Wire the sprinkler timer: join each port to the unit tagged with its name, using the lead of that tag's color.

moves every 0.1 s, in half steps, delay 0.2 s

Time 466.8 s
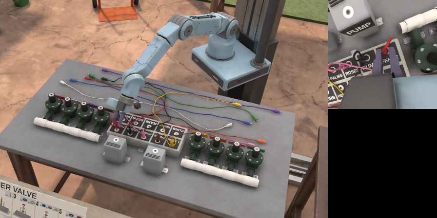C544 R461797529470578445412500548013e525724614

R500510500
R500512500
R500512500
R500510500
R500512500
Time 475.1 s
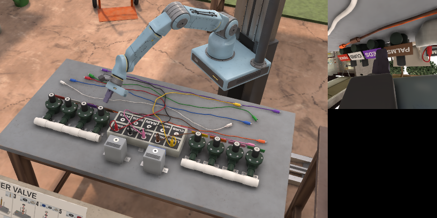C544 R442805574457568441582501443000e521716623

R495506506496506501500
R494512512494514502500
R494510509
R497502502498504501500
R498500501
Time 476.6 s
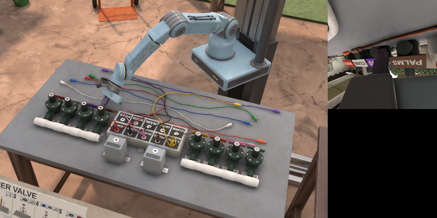C544 R435814570450567445575500433000e519726619

hold
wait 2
R499502498
R495504496
R495506496
R495506496
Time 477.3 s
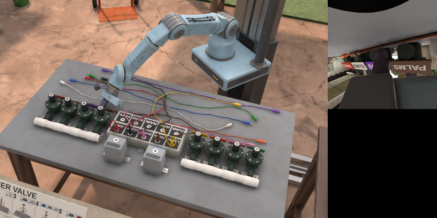C544 R435815569450567445574500433000e518728619

R495504494
R495506494
R495508494
R500500500
R500502500
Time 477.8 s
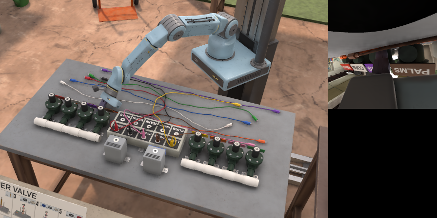C544 R433816568450567445574500433000e517729619

hold
hold
hold
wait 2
R502500503500500497500
R505500516
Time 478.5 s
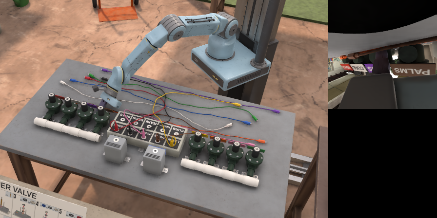C544 R433816568450567445574500433000e517729619

R508500531
R511500542
R510500547
R511500549
R511500546
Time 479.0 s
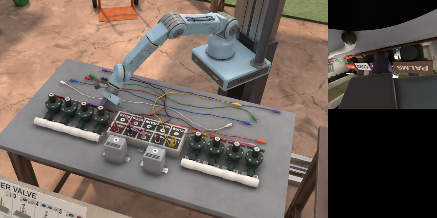C544 R435816575451567445574500433000e518725621

R509500543
R508500534
R504500519
hold
hold
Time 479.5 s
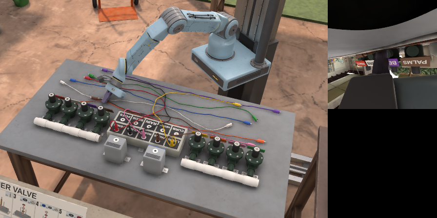C544 R438816585451567445574500433000e518721623

R500500500
hold
R503496500500492500500
R506492501500484500500
R505492504500480500500
R508494501500476500527
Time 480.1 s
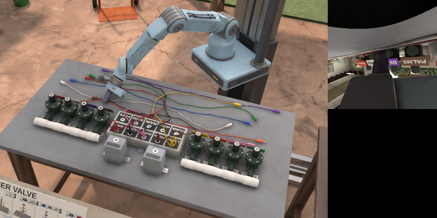C544 R439815586453567443577500436000e517720625

R508496501500474500500
R507496502500474500500
R507496502500474500500
R510498503500474500500
R510498503502472499500
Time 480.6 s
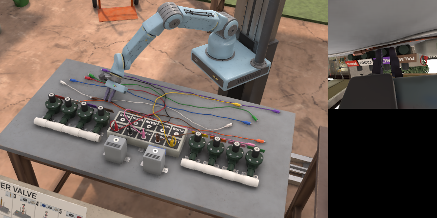C544 R441813586467567433590500455026e512720631

R510498503502472499500
R510498503500472500500
R512498503499474498500
R512498503499472498500
R512496503500472500500
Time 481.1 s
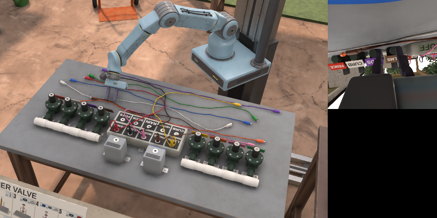C544 R443813587485567427598500480027e508722636

R511498505500472500500
R514498505500472500500
R514498505502472499500
R514498505502472499500
R514498505500472500500
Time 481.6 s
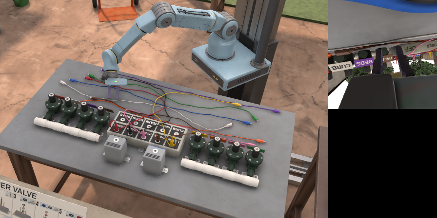C544 R447812588505567426600500506027e505725639

R515498507500472500500
R515498507500470500500
R515500507500470500500
R515500507500472500500
R515498507502470499500
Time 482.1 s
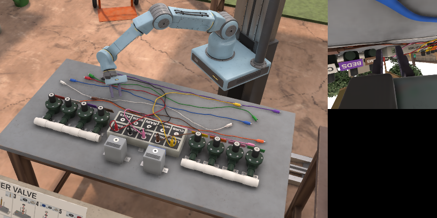C544 R451811590524567430594500533027e502729642

R514498509502470499500
R514498509500470500500
R514498509500470500500
R516500508499470498500
R514498509500470500500
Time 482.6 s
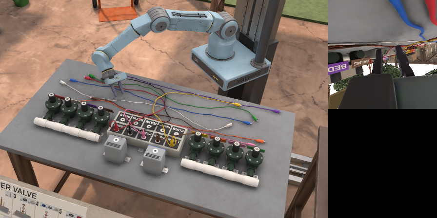C544 R455810592543567440581500558027e500734643

R513498511502470499500
R514498509502470499500
R514500512500470500500
R514498512500470500500
R514498512500470500500
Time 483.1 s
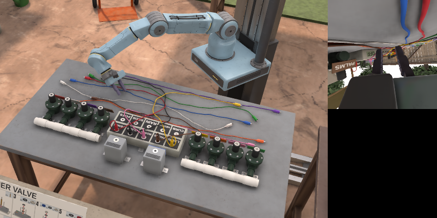C544 R459810595559567455562499579027e498741643

R515500514500468500500
R513500515502468499500
R512498513502468499500
R512498513500468500500
R511498515500468500500
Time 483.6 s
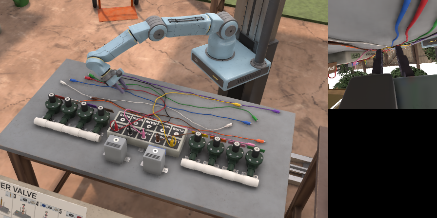C544 R462810599569567474536499593027e497747641

R512498516502468499500
R511500515502468499500
R511498515500468500500
R510500517499468498500
R509498519500468500500
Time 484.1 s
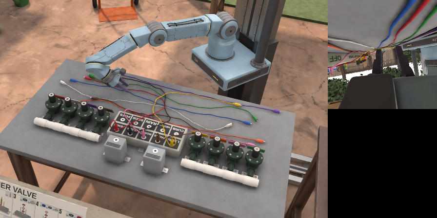C544 R465809603574567495507499600027e498751638

R507498517502468499500
R506496515502466499500
R503500515500466500500
R502498516500468500500
R500498510500480500500
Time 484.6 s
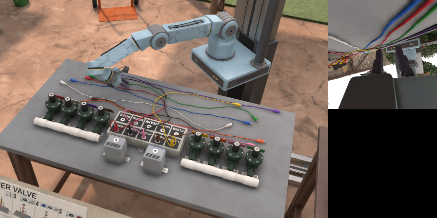C544 R467809607572567518476500597027e500752635

R500500503
hold
hold
R499498506500486500500
R497498512502472499500
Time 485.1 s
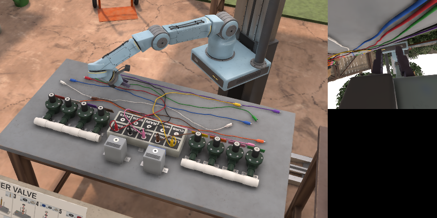C544 R467809609569567526464500593027e500752634

R494498512502468499500
R491500511500466500500
R490498510500464500500
R490498510500466500500
R488498507500466500500
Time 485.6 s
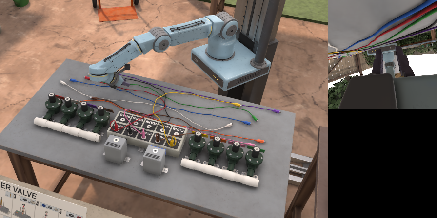C544 R466808612560567543441500581027e503752630

R484496505500466500500
R481498501501466502500
R480500503501466502500
R478498501500464500500
R476498498502466499500
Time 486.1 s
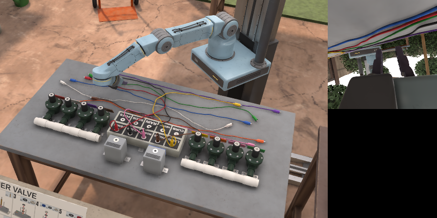C544 R461808614543567560419500558027e506752626

R473498497500466500500
R474500494500466500500
R472496493500464500500
R471500491501464502500
R471498494501464502500
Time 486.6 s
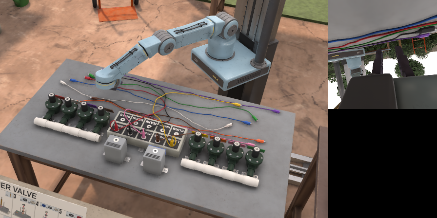C544 R455807613522567571404500529027e508752622

R472498493500466500500
R473498490500464500500
R473498490500464500500
R473498490500464500500
R472498488500464500500
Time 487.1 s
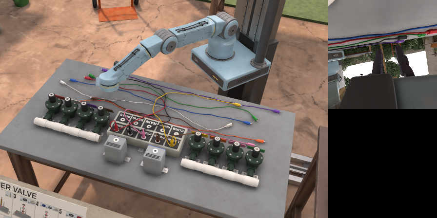C544 R447807611496567574400500495027e510746621

R473498487500464500500
R473498487500464500500
R473498487500462500500e498470511
R476498488500464500500e498470514
R475498486500464500500e499472513
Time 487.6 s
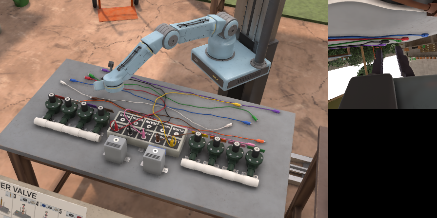C544 R440807608471567569408500461027e511739622

R477500485500464500500e499474513
R478500487500464500500
R477498485500464500500
R477498485500462500500
R477500485500462500500
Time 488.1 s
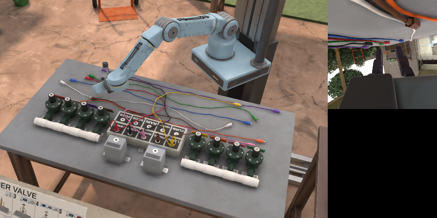C544 R433807604450567555426500432027e510732626

R478498484500464500500
R480498483500464500500
R479500485500462500500
R479500485500462500500
R480498483500462500500e488486528
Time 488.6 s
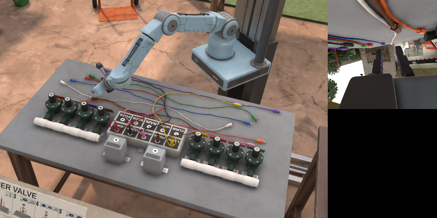C544 R427806599434567534454500411027e509727630

R480500483500462500500
R479498485500462500500
R481498484500462500500
R481500484500464500500
R481500487500466500500
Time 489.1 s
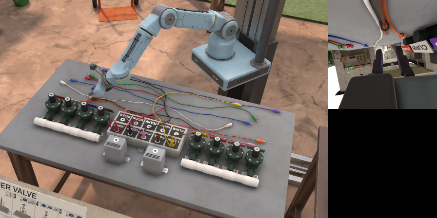C544 R422806595426567508489500401027e507724637

R486500488500470500500
R489500491500474500500
R489500491500476500500
R487500492500478500500
R489500491500478500500
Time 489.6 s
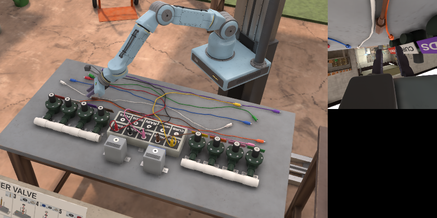C544 R418806591427567487518500402027e504724643

R491500491500478500500e486508525
R495498496500486500500
R497498500
hold
hold
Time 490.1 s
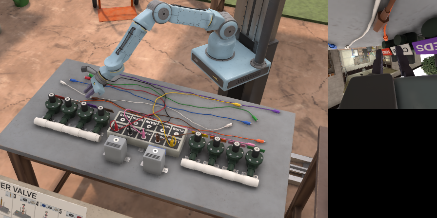C544 R415805590430567475534500406027e501725647

R484508495500496500496
R465514486500492500500
R453524483500490500500
R451526481500490500500
R463530487500492500500
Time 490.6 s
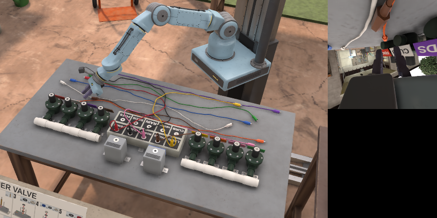C544 R410807588431567472538500407023e498733647

R478534494
R490530497500498500500
R496524495
R499512498
hold
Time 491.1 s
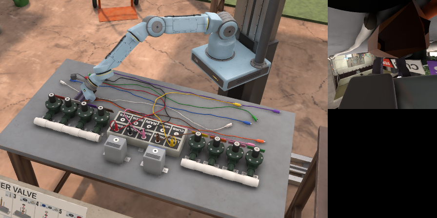C544 R403815585433567469542500409023e495746647

R498510501502500499477
hold
R498510501
hold
hold
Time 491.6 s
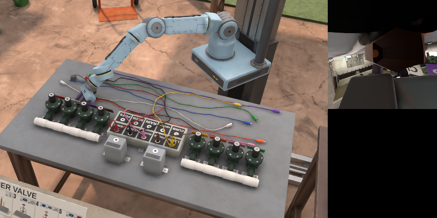C544 R404815584433567467543499410015e495746647

hold
hold
hold
R504492505502508496500
R512472503503516490500
R522456496502522489500
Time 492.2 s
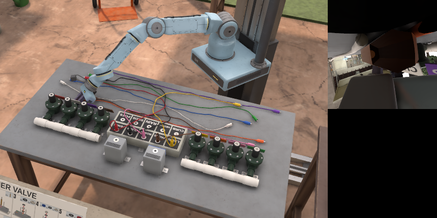C544 R404815585433568470540499409013e495746647

R526456496501524487500
R528462497499526486500
R533464498497526482500
R535468497497528482500
R535470497499530481500
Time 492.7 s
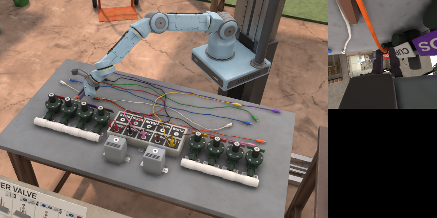C544 R411804584437576484519495402013e499735643

R536472496499530481500
R536472498497530482500
R538474497496530481500
R539478496495532479500
R538478497496532481500
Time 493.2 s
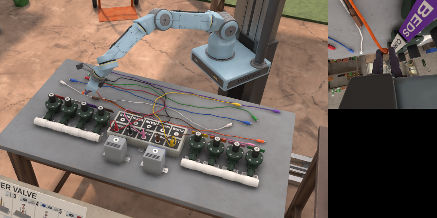C544 R421797583450586498489491401013e503730639

R539476496496532481500
R539478496493532480500
R539480496491534481500
R536482496490532483500
R537482493490532483500
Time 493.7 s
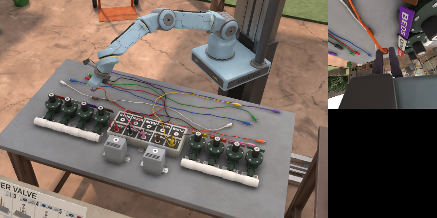C544 R431790582467594505458490410013e506728635

R535482494488534484500
R534484492487532485500e498488511
R532486494484532485500
R531488495485532486500
R531488492483532487500
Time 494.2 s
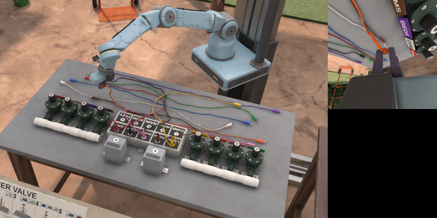C544 R441786580483598501431489428013e507724637

R529488492483532487500
R527490493482532489500
R527490490481532491500
R526492491481532491500
R525494490480532493500
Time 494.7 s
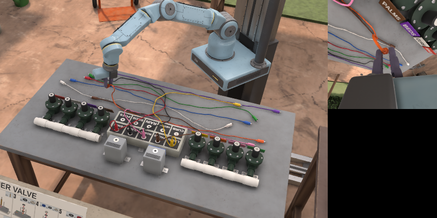C544 R449783578492599489412488454013e507717643

R523494491480532493500
R525492490478532494500
R523494488479532495500
R521494487479532495500
R521496485479532495500
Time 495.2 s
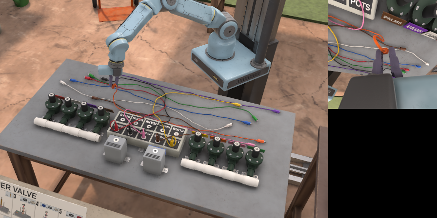C544 R456781575492596473402488486013e508709650

R521496485479532495500
R520498483480532497500
R517498480479532498500
R518500474479532498500
R516502471478532501500
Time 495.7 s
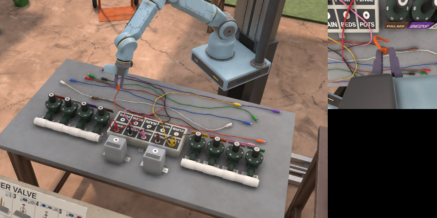C544 R461780570485590458402492518013e512703653

R513506463480532503500
R510508456481532504500
R508518447482532506500
R506526441484530509500
R506540436486526508500
